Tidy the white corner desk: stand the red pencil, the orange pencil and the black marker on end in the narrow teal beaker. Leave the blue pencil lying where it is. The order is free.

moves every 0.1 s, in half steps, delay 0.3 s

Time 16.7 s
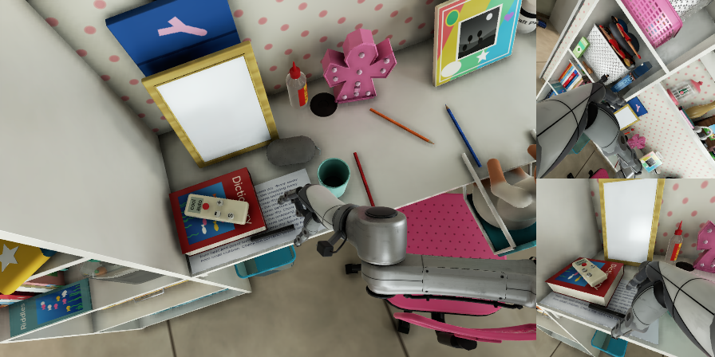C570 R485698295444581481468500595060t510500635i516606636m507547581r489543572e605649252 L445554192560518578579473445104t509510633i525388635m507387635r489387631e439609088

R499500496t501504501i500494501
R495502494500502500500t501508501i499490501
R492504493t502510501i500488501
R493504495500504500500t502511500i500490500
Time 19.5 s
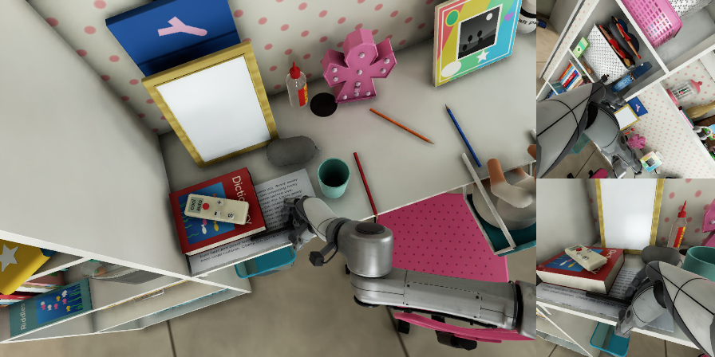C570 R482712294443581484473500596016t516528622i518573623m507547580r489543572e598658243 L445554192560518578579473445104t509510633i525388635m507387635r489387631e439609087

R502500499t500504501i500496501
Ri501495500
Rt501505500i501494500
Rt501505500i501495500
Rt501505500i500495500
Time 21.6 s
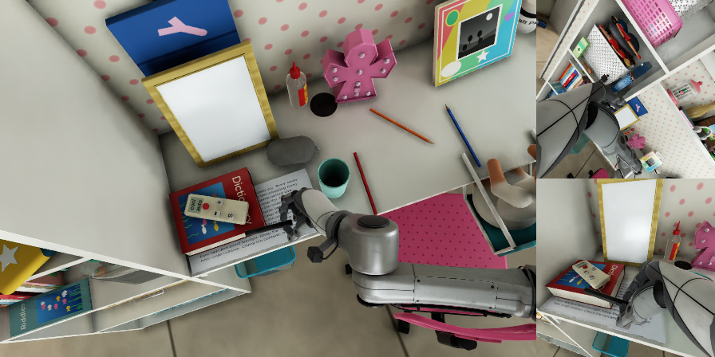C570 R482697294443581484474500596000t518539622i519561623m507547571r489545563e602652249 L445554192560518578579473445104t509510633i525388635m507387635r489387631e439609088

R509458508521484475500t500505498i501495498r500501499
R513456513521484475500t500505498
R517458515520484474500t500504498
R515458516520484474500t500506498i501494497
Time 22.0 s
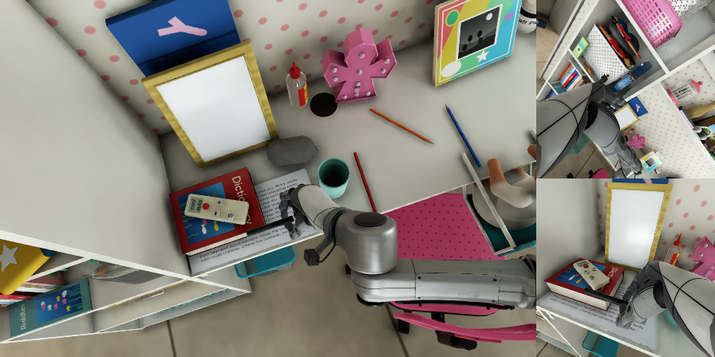C570 R484693295453588489467494594000t518539622i519561623m507548569r489545562e602649254 L445554192560518578579473445104t509510633i525388635m507387635r489387631e439609088

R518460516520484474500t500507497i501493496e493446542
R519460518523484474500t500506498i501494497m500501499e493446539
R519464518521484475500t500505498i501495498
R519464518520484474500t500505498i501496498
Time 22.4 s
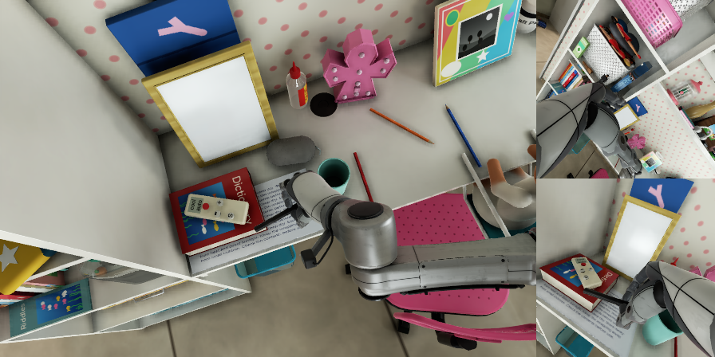C570 R488685299472596499454487588000t518539622i519561623m507548568r489546561e602638263 L445554192560518578579473445104t509510633i525388635m507387635r489387631e439609088

R522464518520484474500t500505498
R522468518520484474500t500506498i501494497
R522470518521484475500t500505498i501496498m500499501
R522470518523484474500t500505498
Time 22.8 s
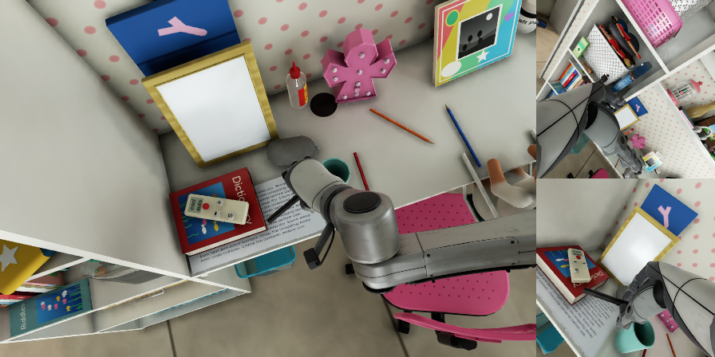C570 R493677305490599513441484579000t518539622i519561623m507549568r489546561e602627271 L445554192560518578579473445104t509510633i525388635m507387635r489387631e439609087

R522472521523486474500t500505498
R521474519520484474500t500504499
R522478518520484474500
R523478520521484475500
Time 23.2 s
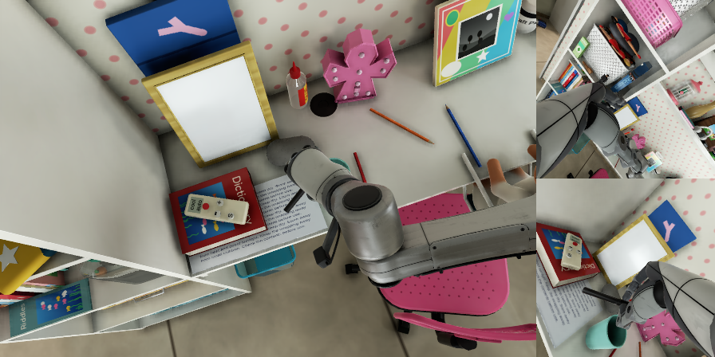C570 R498671310507595529429484569000t518539622i520561623m507548568r489546561e602618275 L445554192560518578579473445104t509510633i525388635m507387635r489387631e439609087

R524482517521486475500
R522484518521486475500e493474511
R521488517520484474500
R521490517520484474500
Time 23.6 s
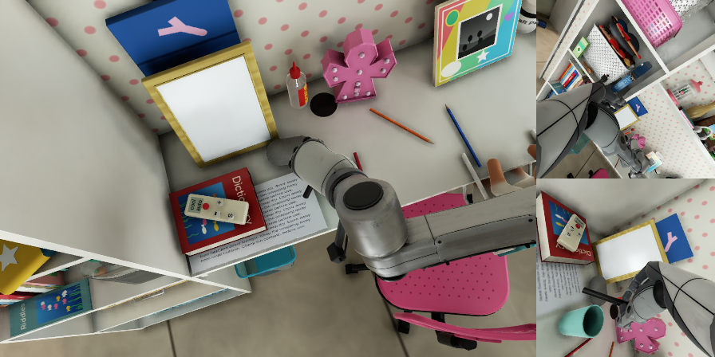C570 R504666316520586546419489557000t518539622i520561623m507548568r489546561e602612278 L445554192560518578579473445104t509510633i525388635m507387635r489387631e439609087

R520496515520486477500
R518504513518488481500
R512504506511492488500
R506500501
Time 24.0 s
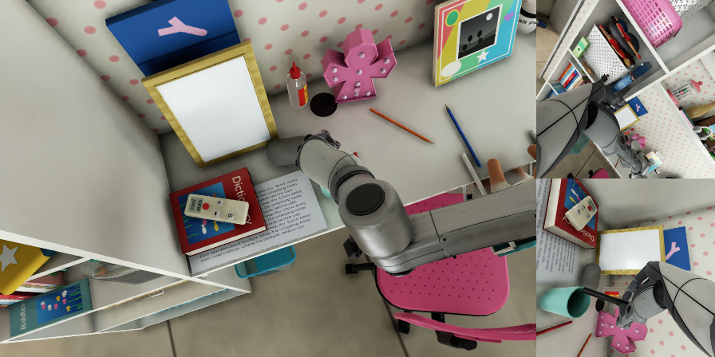C570 R509664321530573561411497546000t518539622i520561623m507548568r489546561e602606280 L445554192560518578579473445104t509510633i525388635m507387635r489387631e439609088

hold
hold
R500500500514502499500
R501508502528502500500
R502532496526502500500t500505498i500495498
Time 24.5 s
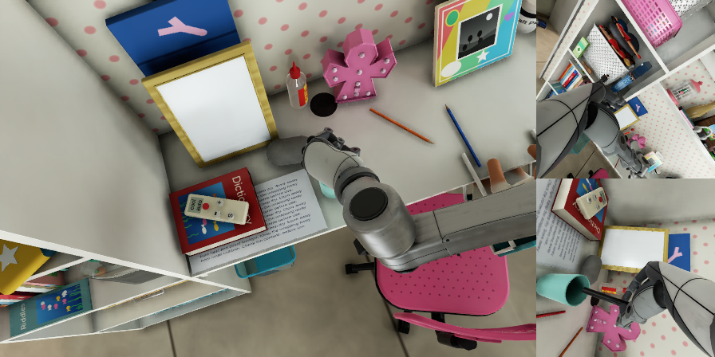C570 R511665323532566568409501542000t518539622i520561623m507548568r489546561e603606280 L445554192560518578579473445104t509510633i525388635m507387635r489387631e439609087

R500554490516502500500t500506497i500494497
R500564490t501508497i501493497
R501564492503500500500t500505498i501496498m500500499e483540485
R501558494t500505498e483532488
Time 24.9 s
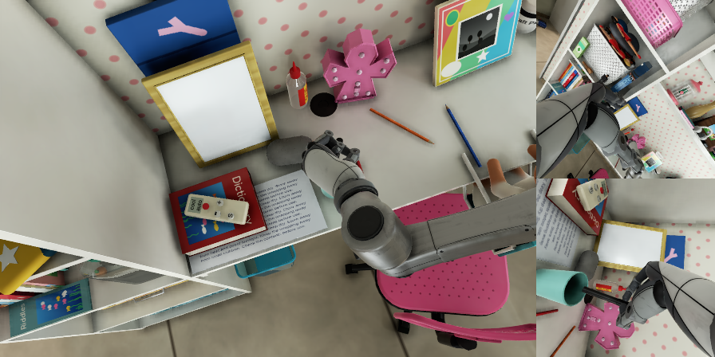C570 R511668323533556576410495543000t518539622i519561623m507548568r489546561e601612278 L445554192560518578579473445104t509510633i525388635m507387635r489387631e439609087

R499550496t500504498m500501500e484530487
R501540494m500500501
R501526494
R500512497t500505499
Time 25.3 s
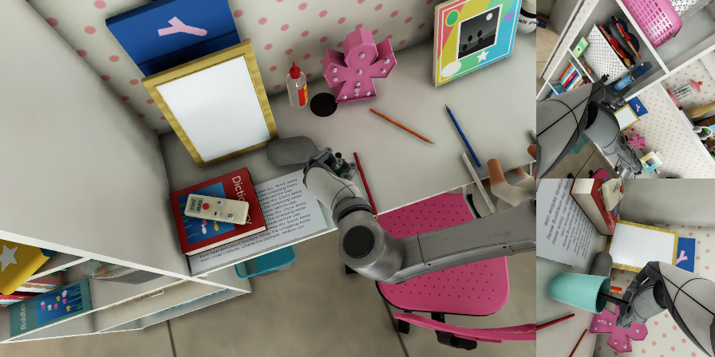C570 R510682322533554578410494543000t518539622i519561623m507548568r489546561e598621275 L445554192560518578579473445104t509510633i525388635m507387635r489387631e439609088

Rt500505499
R500498497
hold
Rt500503499i500497499
